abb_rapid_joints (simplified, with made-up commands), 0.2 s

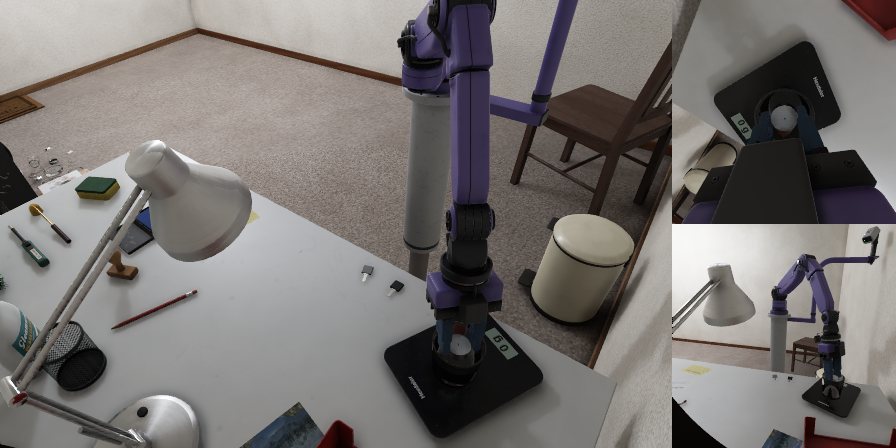R joints -13 -26 59 86 4 23 -11, 504 338 100, 15 15 -98, 73 -68 0, 37. Camera 876 444 674, -55 -51 -67, -64 77 -6
MoveAbsJ [-12.6,-26.3,59.2,86.0,3.7,22.8,-11.2], v10, fine, tool0;
g_MoveTo 36.9;

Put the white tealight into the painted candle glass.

MoveAbsJ [-12.8,-26.1,60.8,85.2,3.8,21.9,-11.3], v60, fine, tool0;
g_MoveTo 35.0;
